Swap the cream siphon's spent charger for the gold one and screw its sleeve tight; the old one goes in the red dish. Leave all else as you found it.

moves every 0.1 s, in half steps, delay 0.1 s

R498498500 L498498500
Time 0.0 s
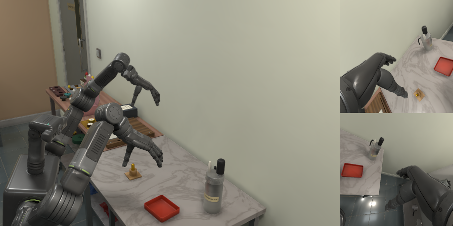C523 R480645501500600500598500518096t515488623i521606624m504606625r487607622l472604602e427644441 L476634614500600500402500481095t515512623i521394624m504394625r487393622l472396602e398637632

E510510
E533535
E562568
E586594
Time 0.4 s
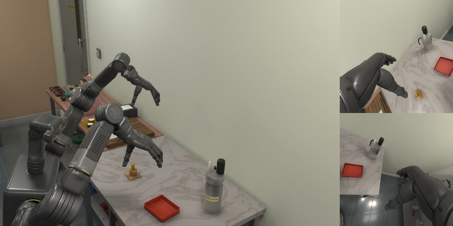C523 R480645501500600500598500518096t515488623i521606624m504606625r487607622l472604602e427644441 L476634614500600500402500481095t515512623i521394624m504394625r487393622l472396602e398637632

E593601
L496498500 E580586
E552556
hold
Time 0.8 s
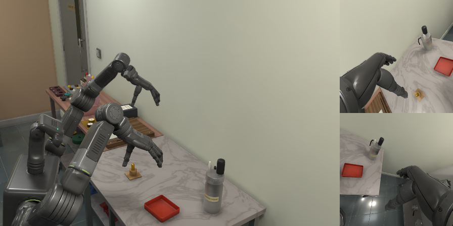C523 R480645501500600500598500518096t515488623i521606624m504606625r487607622l472604602e427644441 L476634614500600500402500481095t515512623i521394624m504394625r487393622l472396602e398637632

hold
hold
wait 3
R496496500 L497496501
R494488500e506498500 L496488500e508500501
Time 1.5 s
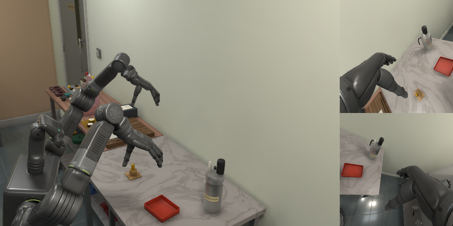C523 R480645501500600500598500518096t515488623i521606624m504606625r487607622l472604602e427644441 L476634614500600500402500481095t515512623i521394624m504394625r487393622l472396602e398638632

R492476499501500498500e510492502 L492476499501500498500e514496502
R494464500e509482504 L493464497e515486500
R494456500e508470508 L492456499e515476495
R494446500e504460510 L494444500e514466486
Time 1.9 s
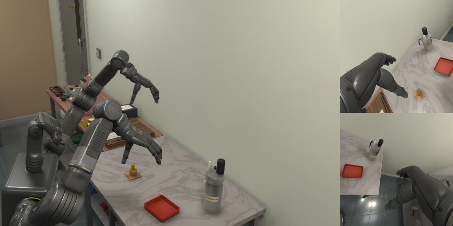C523 R479641501500600500598499518096t515488623i521606624m504606625r487607622l472604602e429642441 L475629613501600500402501481095t515512623i521394624m504394625r487393622l472396602e400636632

R496442498e504458512 L496440500e515460480
R498444499e502456512 L498444499e510460480
R500452500e500458506 L501454498e507462488
R500454500e497456503 L500456500e504462491
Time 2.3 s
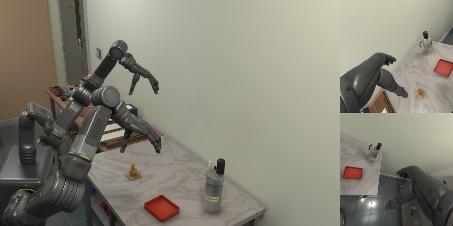C523 R479629501500600500598500518096t515488623i521606624m504606625r487607622l472604602e429631444 L474617613501600500402501481095t515512623i521394624m504394625r487393622l472396602e403626628

R499454502e497458503 L499454502e502460490
R497454501e498458504 L497454501e502460490
R498454499e498458504 L498454499e503460488
R498454499e498460504 L500454500e505460489
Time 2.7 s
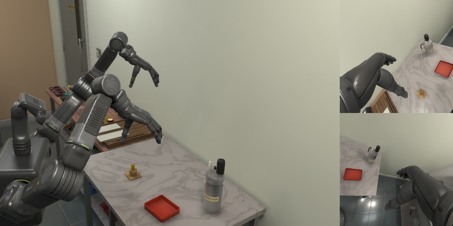C523 R479620501500600500598500518096t515488623i521606624m504606625r487607622l472604602e429625445 L474609613501600500402501481095t515512623i521394624m504394625r487393622l472396602e403620626

R500454500e500458504 L500454500e505460489
R500454500e500458504 L500454500e504460491
R499456502e498458504 L499458502e503462493
R497458501e500460504 L497458501e505464493
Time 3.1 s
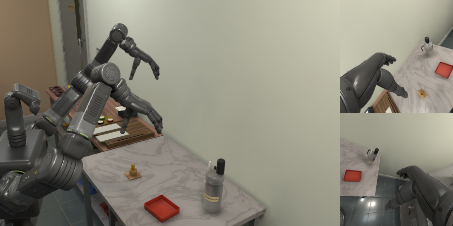C523 R480612501500600500598500518096t515488623i521606624m504606625r487607622l472604602e428616445 L475600613501600500402501481095t515512623i521394624m504394625r487393622l472396602e404612624

R497460501e501462503 L497460501e505464493
R498458499e502462505 L498456499e506462490
R500458500e503462503 L500458500e506464490
R500460500500500500500e505464504 L500460500500500500500e509466493
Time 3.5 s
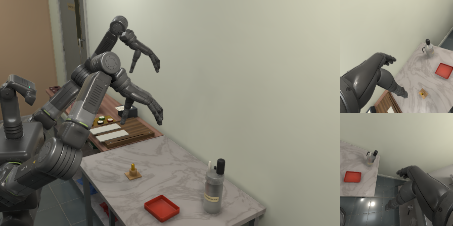C523 R480603501500600500598500518096t515488623i521606624m504606625r487607622l472604602e429609446 L475592614500600500402500481095t515512623i521394624m504394625r487393622l472396602e405605622

R497466501e504468500 L498468499e512474503
R497476501e506476496 L497478501e513484505
Re505490498 Le512496503
L497496501
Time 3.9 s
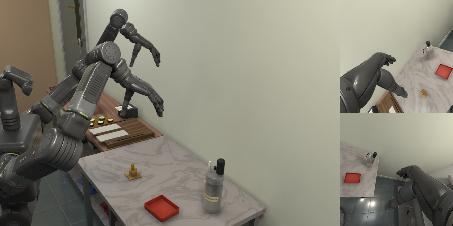C523 R480597501500600500598500518096t515488623i521606624m504606625r487607622l472604602e429602446 L476586613500600500402500481095t515512623i521394624m504394625r487393622l472396602e407599622

hold
hold
hold
hold
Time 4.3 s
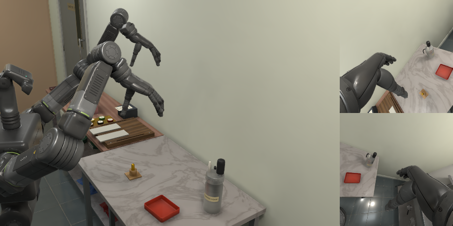C523 R480597501500600500598500518096t515488623i521606624m504606625r487607622l472604602e430602446 L476585614500600500402500481095t515512623i521394624m504394625r487393622l472396602e408600622

B502499500
B511498500
B524495500
B537493500
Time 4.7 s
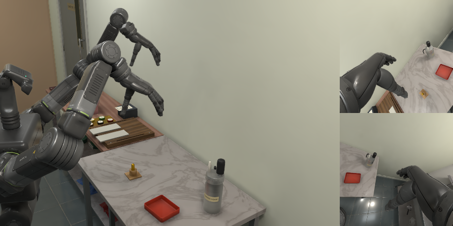C523 R480596501501600500598499518096t515488623i521606624m504606625r487607622l472604602e431602446 L476585614501600500402501481095t515512623i521394624m504394625r487393622l472396602e409600622

B545491500
B551490500
R505500498499500502500 B551489500
B548490500
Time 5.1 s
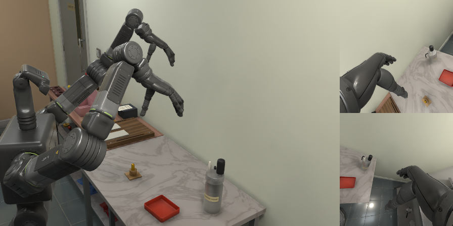C523 R503597501500600500598500518096t515488623i521606624m504606625r487607622l472604602e455602446 L499586613500600500402500481095t515512623i521394624m504394625r487393622l472396602e433600621

L487494499500500500500 B539492500
B529494500
B516496500
R488494504
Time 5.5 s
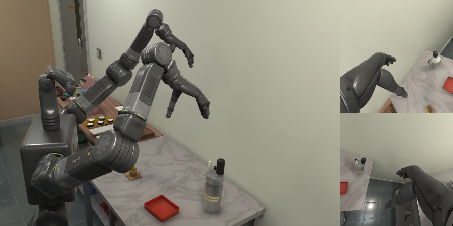C523 R518597500499600500598501518096t515488623i521606624m504606625r487607622l472604602e466602445 L514586613500600500402500481095t515512623i521394624m504394625r487393622l472396602e444599622

hold
hold
L501500503
hold
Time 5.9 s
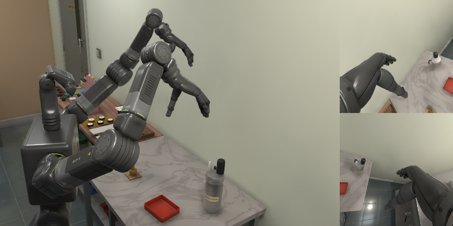C523 R517596500500600500598500518096t515488623i521606624m504606625r487607622l472604602e467602445 L512585612500600500402500481095t515512623i521394624m504394625r487393622l472396602e445599621

hold
hold
hold
hold
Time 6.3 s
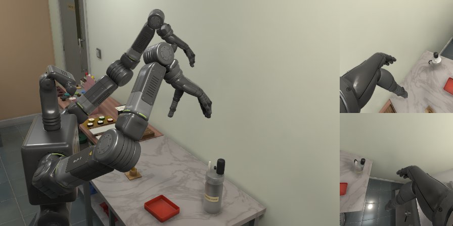C523 R519597501499600500598501518096t515488623i521606624m504606625r487607622l472604602e468602446 L515586613500600500402500481095t515512623i521394624m504394625r487393622l472396602e446599621

hold
R497498501
L500500500r500502500
Li501500500m501500500r500520501l501508504
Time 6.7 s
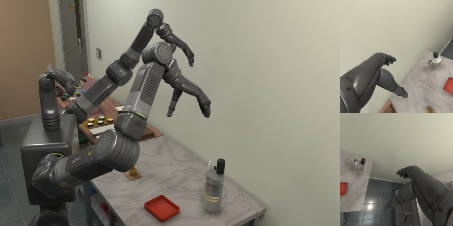C523 R518597500500600500598500518096t515488623i521606624m504606625r487607622l472604602e468602445 L514585613500600500402500481095t515512623i521394624m504394625r487393622l472396602e446599621

Li502500500r501552487l503537506
Li502500500m502500500r502562458l507561486
Lr502543447l506554460
Lr502515460l505527455
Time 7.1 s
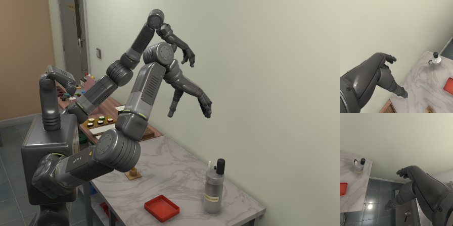C523 R519597501500600500598500518096t515488623i521606624m504606625r487607622l472604602e468602446 L514586613500600500402500481095t515512623i523395624m505394625r488445608l474434608e446599621

Lr501502486l501504473
L497498501r500500498l500500491
R499502502 L497500501500504500500t500498501i501506501m500503500r500500497l500500495
R505522509508502501500e496510483 L494514500500520500500t500492501i501511501m500508500
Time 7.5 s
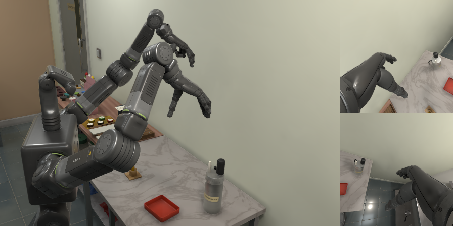C523 R518597500500600500598500518096t515488623i521606624m504606625r487607622l472604602e468602446 L514585613500600500402500481095t515512623i523394624m506394625r490461570l479461563e446599621

R513548516517502501500e500526468 L488530497500540500500t500489501i500514501m500512500e500536546
R520574524525504502500e509548458 L484548498500562500500t500488501i500512500m500512500e492546566
R526592530532504502500e515566454 L482560497500578500500t500488500i500511500m500512500e489552569
R530600532534504501500e516578457 L480570496500586500500t500488500i500504500m500512500e489554563
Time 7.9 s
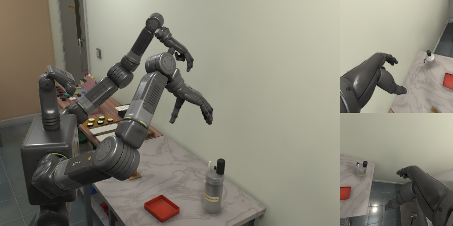C523 R521606504499600510599499517096t515488623i521606624m504606625r487607622l472604602e468607440 L512591612500600501400500507078t515501624i524409626m506405625r490460566l479461560e446605629

R530602532536504502500e516584461 L479570493497590501500t500495500i500505500m500505500e498556547
R528602531536506502500 L479568493497590501500t500495500m500505500e501550533
R528600531534506501500 L479566493497590501500t500495500m500502500e507542520
R528602531534504501500 L479570493500590500500t501482499i499508500m500508499r500499498l500499498e505534515
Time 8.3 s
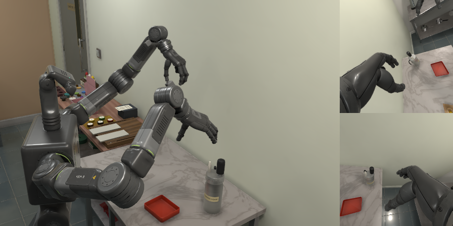C523 R528626511498594533599497513096t515488623i521606624m504606625r487607622l472604602e471623432 L509605611500600500422500562060t515492625i524417626m506415625r490460566l479461560e444616639

R528602531535504504500 L479570493498590499500t500499500i500501500m500501500r500499500l500499500e504524510
R528602531535504504500 L479568493500588500500i500499500e508516501
R528600531534506501500 L479566493499586502500t499508500r500500501l501500501e509508493
R525594528530504500500 L481562494499580502500e511502489
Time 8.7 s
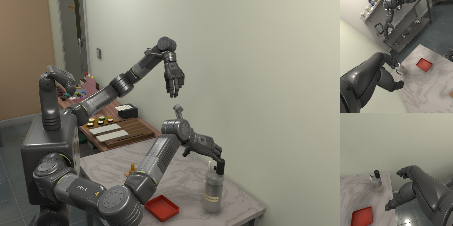C523 R534647519498584555600497509096t515488623i521606624m504606625r487607622l472604602e471637427 L505619610500600500473500596051t515485624i523419626m506419625r490459566l478460559e445621641

R522580524528504501500 L484552496498570499500e502486490
R520572524525504502500 L485546494498564499500e495466487
R519568523523504501500 L484544496500560500500e493454480
R517562522522504500500 L484542496500556500500e494446472
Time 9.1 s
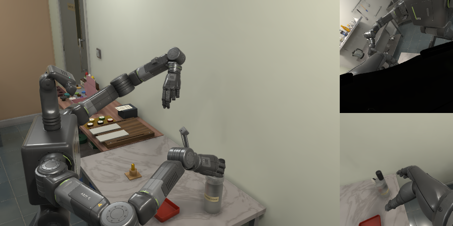C523 R539664525499571570600496505096t515488623i521606624m504606625r487607622l472604602e471648425 L502632609500600500524500597055t515489624i524418626m506418625r490460566l479460560e445619640

R516562520521504502500 L487542495500554500500e494444463
R518562520521504502500 L487542495500554500500e499438450
R518562520520502500500 L486540496500552500500e502444444
R516562520520502500500 L486542498501550498500e504462454
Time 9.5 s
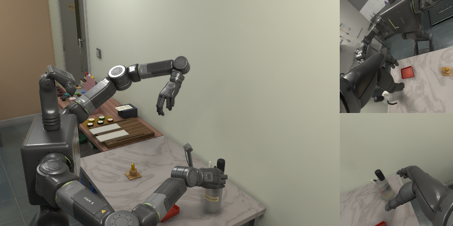C523 R543677530500560580600497502096t515488623i521606624m504606625r487607622l472604602e472657427 L500640607500600500560500580055t515489624i524418626m506418625r490460566l479460560e444607633

R519570523523504501500 L482550497501560498500e507474457
R524584530528506501500 L482560497500574500500e515478448
R527600535532506502500 L482562497499584502500e519486449
R528604536533506503500 L482564497499586502500e518508484
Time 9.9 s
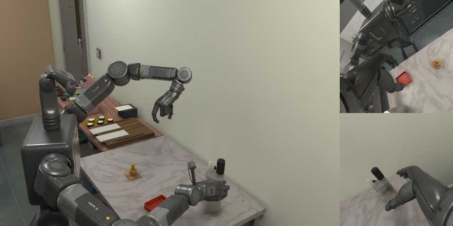C523 R548691535501546589600497500096t515488623i521606624m504606625r487607622l472604602e473668431 L497650607501600500587499549055t515489624i524418626m506418625r490460566l479460560e445600623

R527598533532506502500 L482560497500578500500e513526516
R524588532530504502500 L484552498500568500500e510534528
R520566526523504501500 L487538499500552500500e509528521
R513540516515504500500 L489524500500534500500e505518513
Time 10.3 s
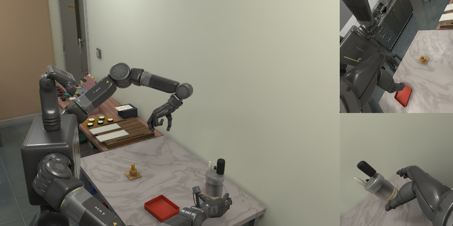C523 R554711542503525597600500497096t515488623i521606624m504606625r487607622l472604602e474682443 L494663606500600500600500496055t515489624i524418626m506418625r490460566l479460560e448604623

R505524509509502499500 L494512500500520500500e502514510
R501510503 L494504498e504512506
R500500500 L496500498500502500500
hold
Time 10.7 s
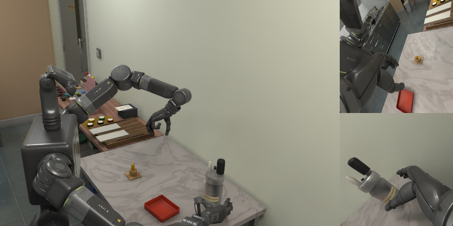C523 R556717544505517598600500495096t515488623i521606624m504606625r487607622l472604602e476685448 L493667606500600500598500478055t515489624i524418626m506418625r490460566l479460560e448607626

hold
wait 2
R495496502
R495494502 L496496500
hold
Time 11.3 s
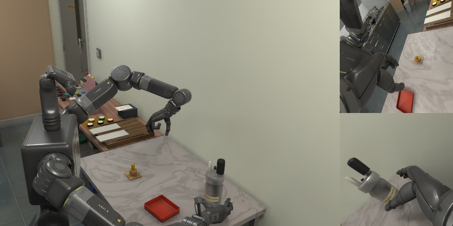C523 R556717544505517598600500495096t515488623i521606624m504606625r487607622l472604602e476685448 L493667606500600500598500478055t515489624i524418626m506418625r490460566l479460560e448607626

hold
R498498499
hold
R498500510
R498504530
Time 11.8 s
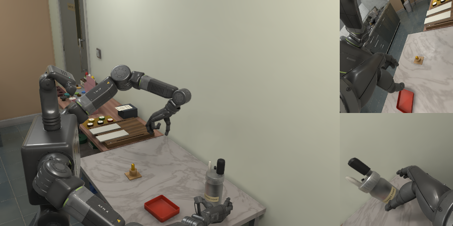C523 R556717544505517598600500495096t515488623i521606624m504606625r487607622l472604602e476685448 L493666606500600500598500478055t515489624i524418626m506418625r490460566l479460560e448607626

R501510555
R503514577
R502514583
R500512574
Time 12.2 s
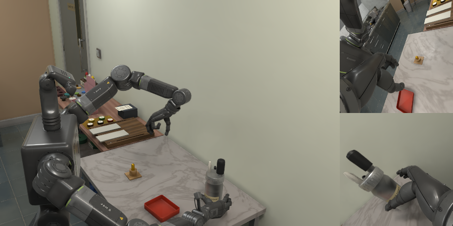C523 R556720556504517598600500496096t515488623i521606624m504606625r487607622l472604602e477688456 L493666606500600500598500478055t515489624i524418626m506418625r490460566l479460560e448607626

R500508556500502500500
R500504541
R499502528 L497498497
R499500513
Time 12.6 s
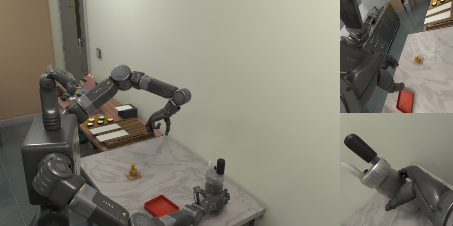C523 R557722567505517598600500495096t515488623i521606624m504606625r487607622l472604602e478692468 L493667606500600500598500478055t515489624i524418626m506418625r490460566l479460560e448607626

hold
hold
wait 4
R497498497
hold
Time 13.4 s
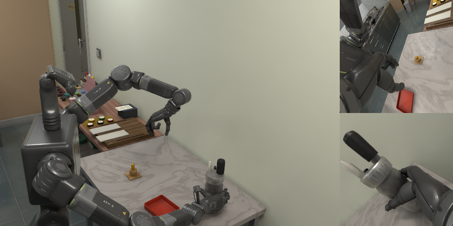C523 R557722568505517598600500495096t515488623i521606624m504606625r487607622l472604602e478692470 L493667606500600500598500478055t515489624i524418626m506418625r490460566l479460560e448607626

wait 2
Rt500505501i500495501m500495500r500495500l500497502
hold
Rt500504501i500495501m500495500r500495500l500497502
Rt500506500i500494500m500495500r500495500l500496502
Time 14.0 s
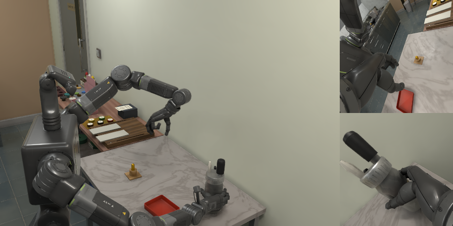C523 R557722568505517598600500495093t515493624i521600625m504602625r488602622l472601604e478692470 L493667606500600500598500478055t515489624i524418626m506418625r490460566l479460560e448607626

Rt500506500m500495500r500495500
Rt500505500i500496500m500495500r500495500l500497501
Rt500505500i500495500m500495500r500495500l500499501
Rt500506500i500495500m500495500r500495500
Rm500495500r500495500l500496502
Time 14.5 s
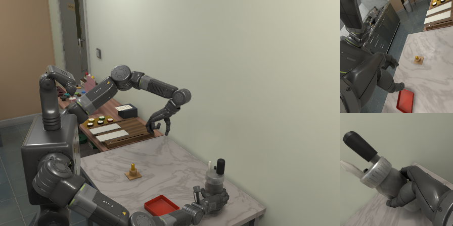C523 R557722568505517598600500495079t515500624i521593625m504595625r488595622l472598606e478692470 L493667606500600500598500478055t515489624i524418626m506418625r490460566l479460560e448607626

Rt500501500i500501500m500495500r500501500l500499500
Rt500510501i500495501m500498500r500499500l501496502
Rt501529499i500486501m500494500r500497500l501494502
Rt502545493i499477499m500490499r500494500
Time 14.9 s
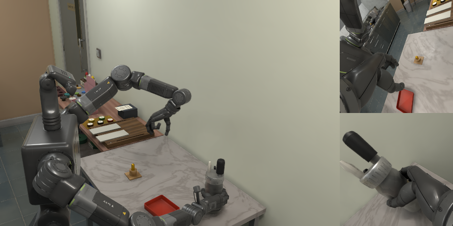C523 R557722568505517598600500495076t515501624i521592626m504593625r488594622l472595607e478692470 L493667606500600500598500478055t515489624i524418626m506418625r490460566l479460560e448607626

Rt503548492i499475499m500487499r500493500
R498496499t503547491i499474498m500486499l500495501
Rr500492500
Re506490500
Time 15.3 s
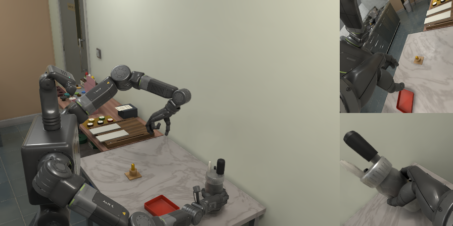C523 R557722568505517598600499495073t515503624i521591625m504592625r487593621l472590608e478692470 L493667606500600500598500478055t515489624i524418626m506418625r490460566l479460560e448607626

Rl500498501e511482500
Re515474500
Re517472501
Rl501496501e518468503
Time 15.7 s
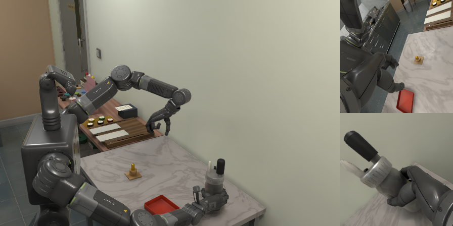C523 R557722568505517598600499495073t515503624i520591625m504592625r487593621l472591609e479690470 L493667606500600500598500478055t515489624i524418626m506418625r490460566l479460560e448607626

Re517466505
Re518464508
Re520464510
Re519462512
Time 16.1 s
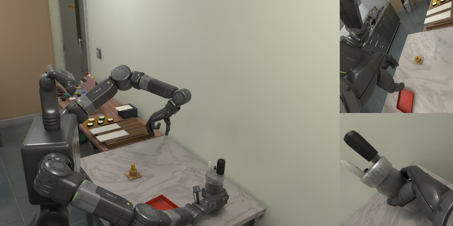C523 R557722568505517598600499495073t516503624i520591625m504592625r487593621l473590609e482683470 L493667606500600500598500478055t515489624i524418626m506418625r490460566l479460560e448606626

Re517462516
Re516462518
R491488505
R480478511e508478497
